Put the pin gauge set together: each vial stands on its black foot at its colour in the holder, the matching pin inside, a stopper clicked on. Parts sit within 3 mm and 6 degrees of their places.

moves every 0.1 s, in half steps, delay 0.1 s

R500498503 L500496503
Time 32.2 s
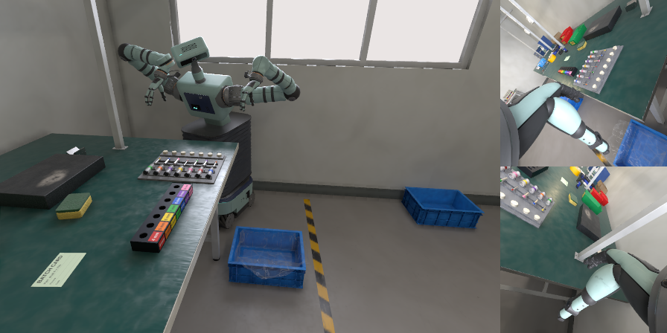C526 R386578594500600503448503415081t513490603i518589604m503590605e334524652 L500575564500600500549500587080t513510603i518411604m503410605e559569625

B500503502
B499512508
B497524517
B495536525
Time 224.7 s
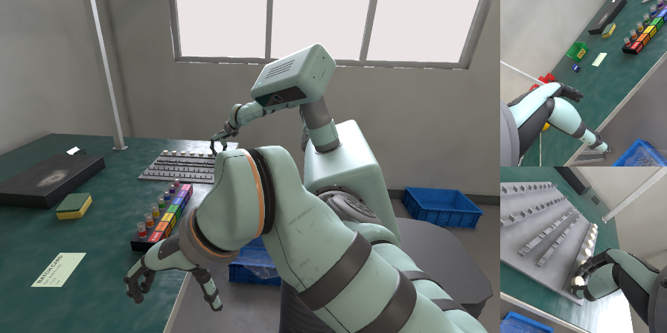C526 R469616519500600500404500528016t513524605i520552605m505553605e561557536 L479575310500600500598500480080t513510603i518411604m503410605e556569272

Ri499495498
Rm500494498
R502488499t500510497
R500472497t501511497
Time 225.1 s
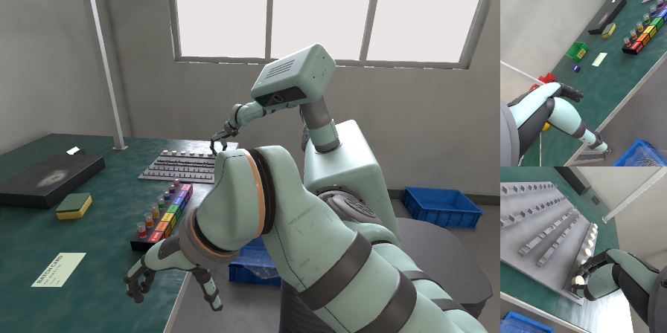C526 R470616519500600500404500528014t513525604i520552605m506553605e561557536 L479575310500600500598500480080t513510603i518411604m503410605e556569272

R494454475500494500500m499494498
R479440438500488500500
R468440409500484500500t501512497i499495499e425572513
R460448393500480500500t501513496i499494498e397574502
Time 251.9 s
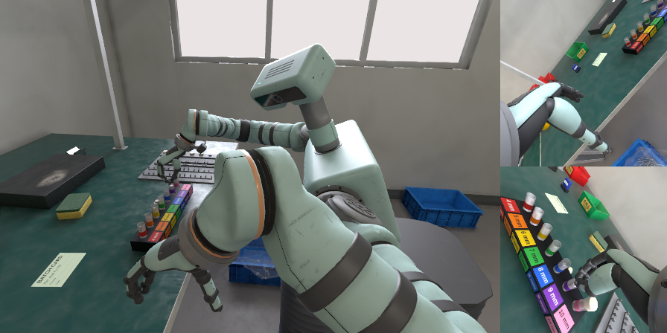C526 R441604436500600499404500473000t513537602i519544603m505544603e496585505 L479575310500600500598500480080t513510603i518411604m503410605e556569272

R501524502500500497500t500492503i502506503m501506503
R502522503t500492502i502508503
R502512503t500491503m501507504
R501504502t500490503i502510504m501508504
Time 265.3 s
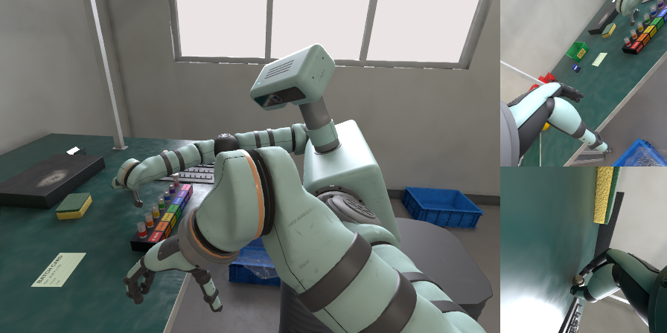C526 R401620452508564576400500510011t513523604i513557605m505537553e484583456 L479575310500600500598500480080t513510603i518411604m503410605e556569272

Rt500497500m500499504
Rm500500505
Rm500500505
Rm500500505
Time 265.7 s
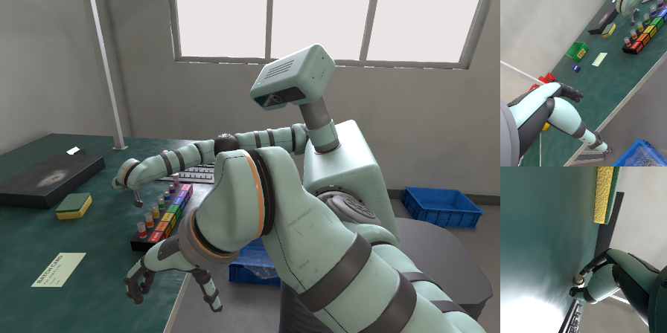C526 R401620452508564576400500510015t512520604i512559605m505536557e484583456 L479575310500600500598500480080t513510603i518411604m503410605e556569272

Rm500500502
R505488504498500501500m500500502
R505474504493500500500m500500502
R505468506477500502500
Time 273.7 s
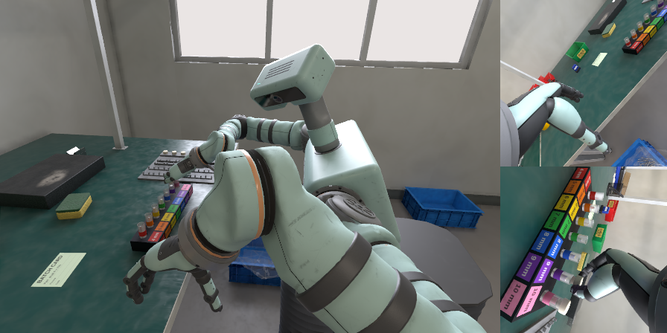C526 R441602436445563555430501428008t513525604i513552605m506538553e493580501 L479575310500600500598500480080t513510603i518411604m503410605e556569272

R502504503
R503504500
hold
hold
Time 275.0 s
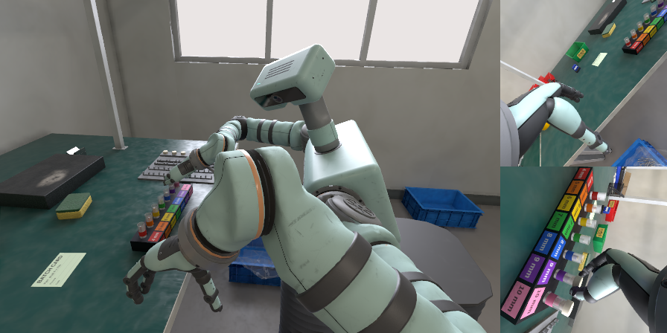C526 R441604436445563555430501428014t513521604i513556605m506538553e493581501 L479575310500600500598500480080t513510603i518411604m503410605e556569272

Rm500500505
hold
Ri500501500m500500505
Rm499500504
R501488502m499499504
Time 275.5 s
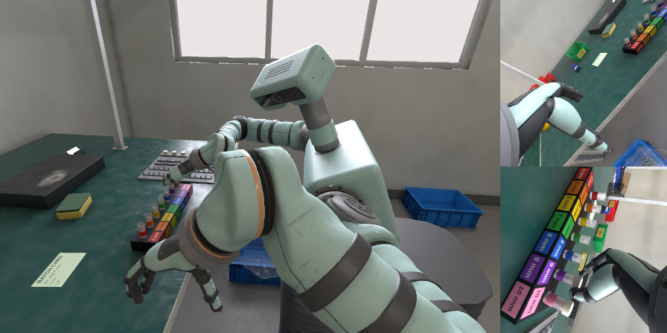C526 R441604436445563555430501428015t512520604i513558605m506537558e493581501 L479575310500600500598500480080t513510603i518411604m503410605e556569272

R501472502m500500502
R501462502488508494500
R500462503468520481500m500500501
R499468506458526474500
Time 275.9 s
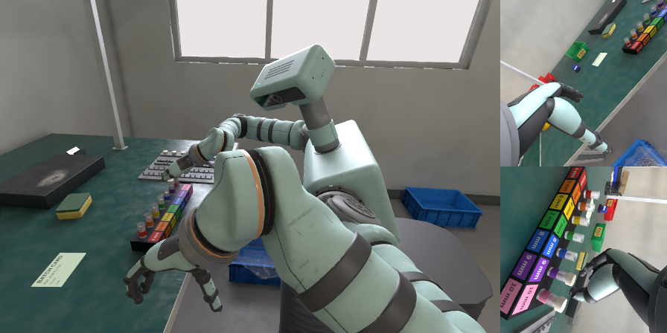C526 R441600436447566553429500430015t512520604i513559605m505537562e493578501 L479575310500600500598500480080t513510603i518411604m503410605e556569272

R498476507455528473500
R498482507454530475500
R498484507455530473500
R498486507455528473500
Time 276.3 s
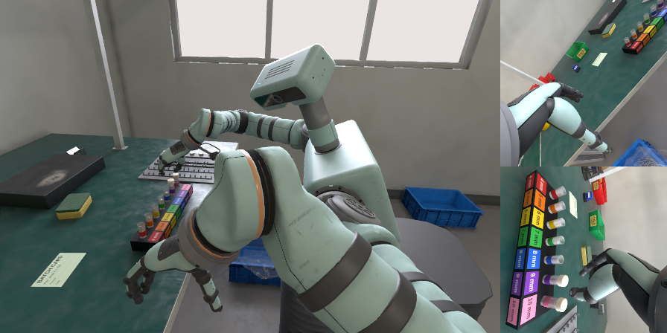C526 R441595436472589536415494448015t513520604i513559605m505536562e494574502 L479575310500600500598500480080t513510603i518411604m503410605e556569272

R498490507456526475500
R498496507462524479500
R499500506472518483500
R501502504483512490500
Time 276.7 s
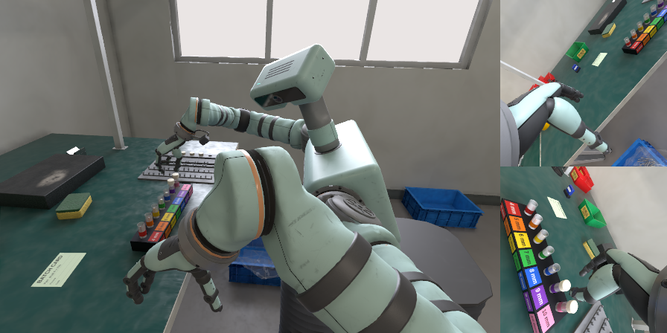C526 R440594436495600508405498468015t513520604i513559605m505536562e495574505 L479575310500600500598500480080t513510603i518411604m503410605e556569272

hold
hold
R503496500500500500500
hold
hold
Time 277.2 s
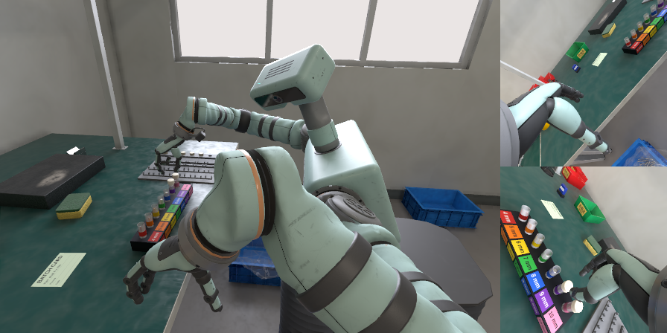C526 R440595436500600500404500473015t513520604i513559605m505536562e496575506 L479575310500600500598500480080t513510603i518411604m503410605e556569272

Rt500499500i500502500
Rt500492502i501509502m500501510
Rt500482501i502518501m499511528
Rt500474500i504524500m499537540
Rt500476497i505521497m500549532
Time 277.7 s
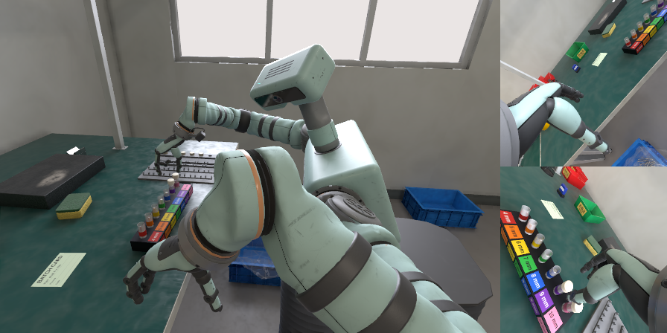C526 R440595436500600500404500473034t512509606i514572607m504540581e496575505 L479575310500600500598500480080t513510603i518411604m503410605e556569272

Ri505513497m501543515
Rm501525502
hold
Rt500499500i501501500
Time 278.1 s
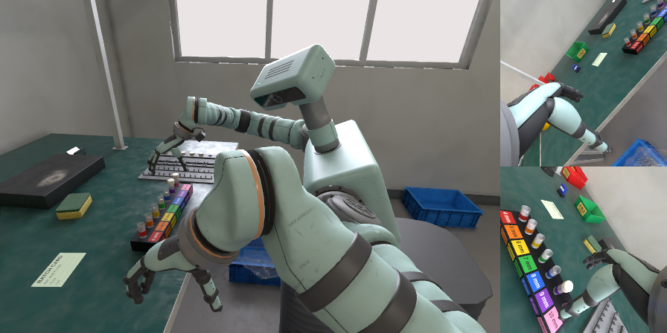C526 R440595436500600500404500473081t512490603i519588604m505588605e496575505 L479575310500600500598500480080t513510603i518411604m503410605e556569272

hold
Rt500508501i500494501m501497500
R504498502t500514501i500486501m501491500
Ri500485501m500487500
R501498502t500513500i500487500m500487500
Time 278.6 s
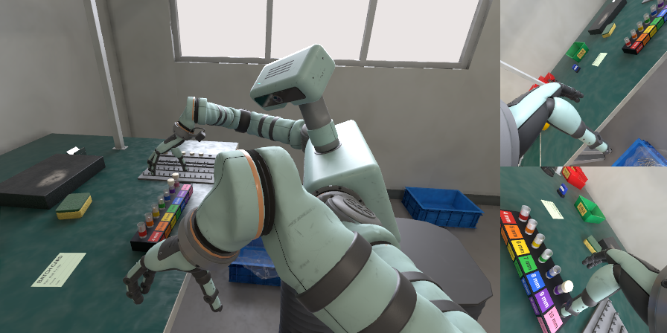C526 R441595436500600500404500473076t512496604i520583605m506587605e496575506 L479575310500600500598500480080t513510603i518411604m503410605e556569272

R501498502t500513500i500487500m500488500
Rt500514500i500488500m500488500
Rt500512500i500489500m500488500
Rt500504500i500495500m500488500
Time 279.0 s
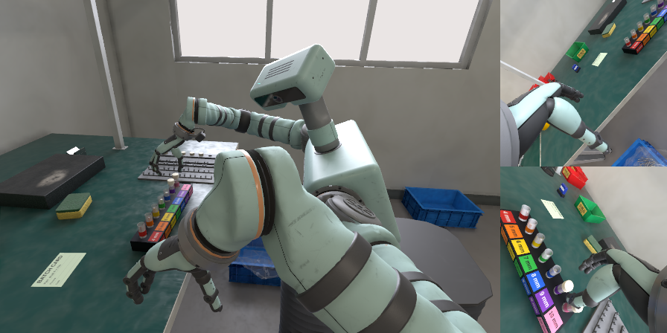C526 R440595437500600500404500473044t512511604i520566605m505571605e496575506 L479575310500600500598500480080t513510603i518411604m503410605e556569272

Rt500503500i500496500m500495500
Rt500502500m500496500
Rm500499500
Rt501507499i500496499m500497499
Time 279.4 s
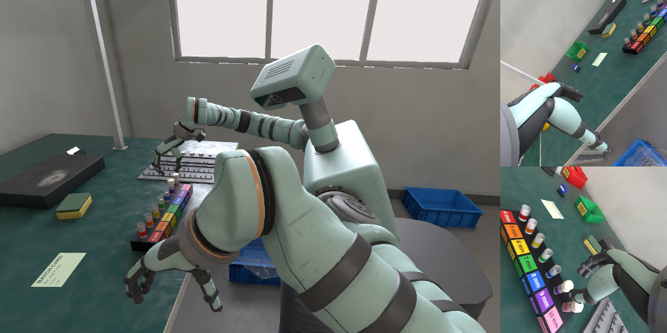C526 R440595437500600500404500473030t512518604i520559605m505561605e496575506 L479575310500600500598500480080t513510603i518411604m503410605e556569272

Rt501500500i500499500m500499500
R503498500t501505500i500498500m500497500
Rt500498501i500502501m500500501
R503500500
R501500502i500502500m500501500
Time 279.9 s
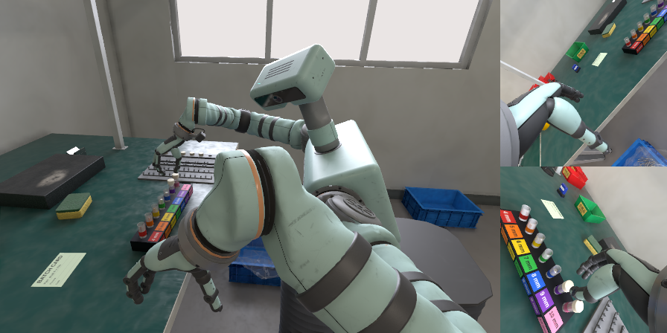C526 R441595436500600500404500473024t513522604i520557605m505558605e496575506 L479575310500600500598500480080t513510603i518411604m503410605e556569272

R502500503t500499500
R504502502
R503502500
hold
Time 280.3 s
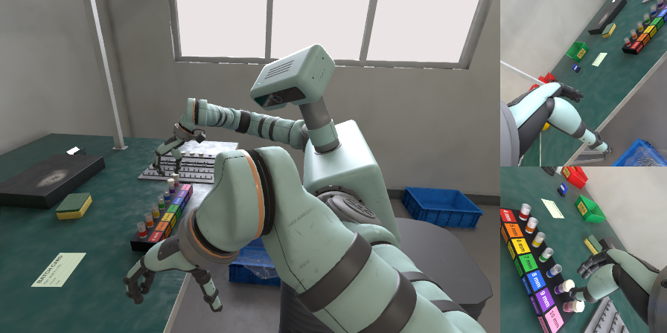C526 R441596437500600500404500473027t513520605i520559605m505559605e496576506 L479575310500600500598500480080t513510603i518411604m503410605e556569272

R501500502
hold
R503500500
R503500500
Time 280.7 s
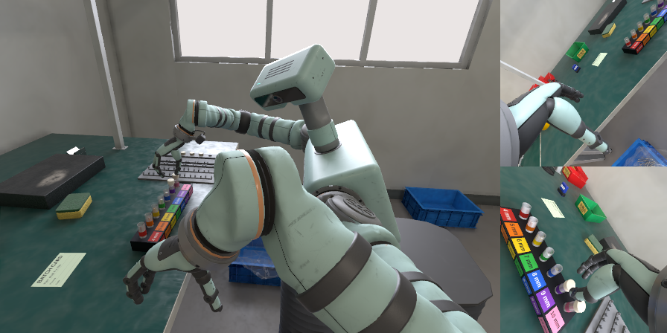C526 R440597437500600500404500473027t513520605i520559605m505559605e496576506 L479575310500600500598500480080t513510603i518411604m503410605e556569272

R504500502
R504500502
hold
R501498502
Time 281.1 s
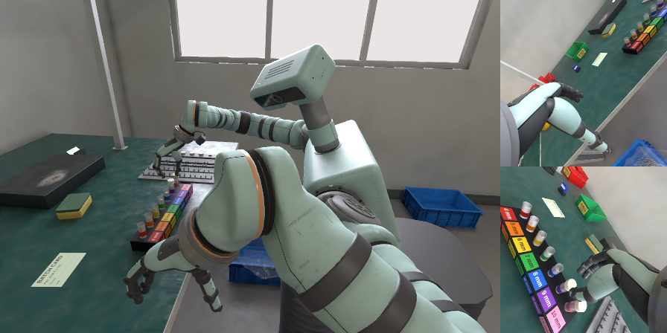C526 R441598437500600500404500473027t513520605i520559605m505559605e496577506 L479575310500600500598500480080t513510603i518411604m503410605e556569272

R501498502
hold
R503498500
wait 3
R502502503
R502506503
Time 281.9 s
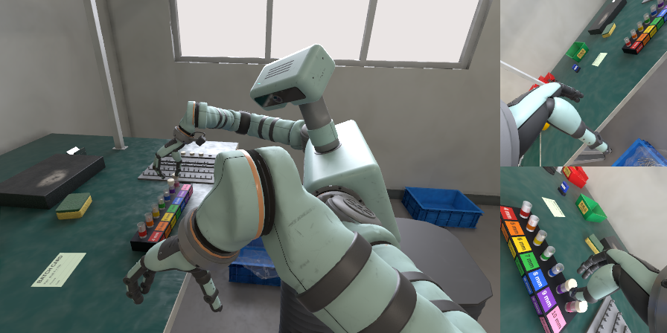C526 R440598436500600500404500473027t513520605i520559605m505559605e496577506 L479575310500600500598500480080t513510603i518411604m503410605e556569272

R503512500
R503516500500498500500
R501514502
R501510502
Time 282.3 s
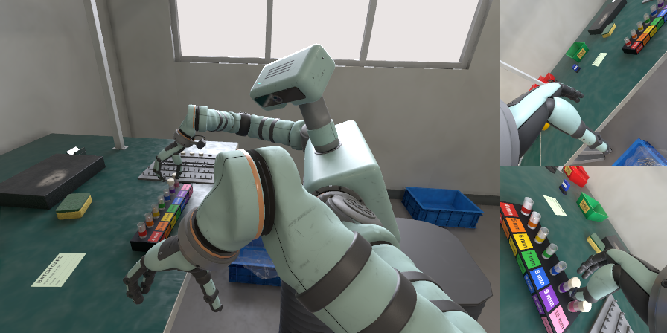C526 R441602437500600500404500472027t513520605i520559605m505559605e496580506 L479575310500600500598500480080t513510603i518411604m503410605e556569272

R503504500
R503500500
hold
hold
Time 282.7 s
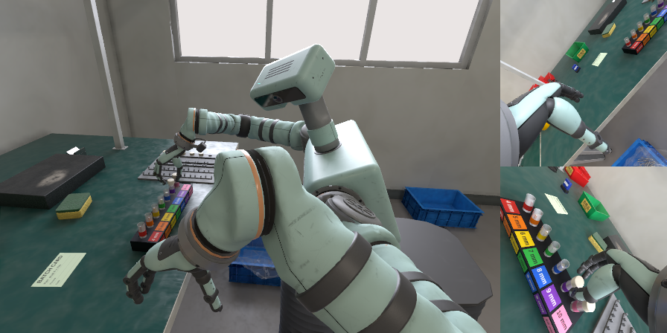C526 R440603436500600500404500472027t513520605i520559605m505559605e496580506 L479575310500600500598500480080t513510603i518411604m503410605e556569272

Rt500504500i500498500m500497500
Rt500506500i500492500m500492500
Rt500506500i500490500m500495500
Rt500505500i500495500m500495500
Rt500501500m500499500
Rt500507498i499499499m500497499
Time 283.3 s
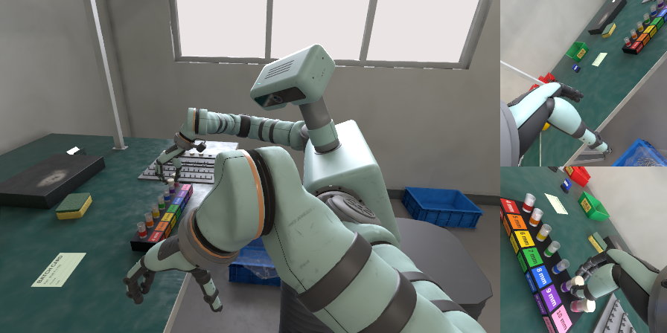C526 R440603436500600500404500472016t513524605i520552606m505554605e496580506 L479575310500600500598500480080t513510603i518411604m503410605e556569272

Rt501512496i499496498m500495498
Rt501515495i499494498m500494497
Rt501513496
Ri499493498m499492497
